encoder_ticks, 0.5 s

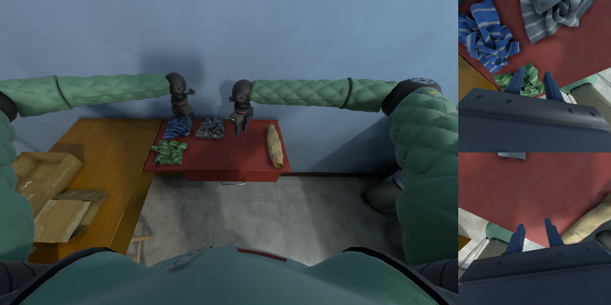R joints 84 36 -95 112 82 -84 33, 687 -57 903, 0 -1 -100, 69 -72 0, 40. L joints 88 49 -100 108 85 -79 15, 745 220 903, -1 0 -100, -70 -71 1, 39. Torso joints 682. Base. Head 0 52. Camera 140 1 1434, 61 0 -79, 0 -100 0
3002,2456,963,3321,2975,1093,2420,40,3048,2601,914,3273,3016,1144,2221,39,682,0,0,2048,2047,2635

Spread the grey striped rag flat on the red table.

2998,2415,948,3265,2972,1111,2185,37,3035,2583,909,3248,3007,1156,2062,39,681,0,0,2048,2049,2634
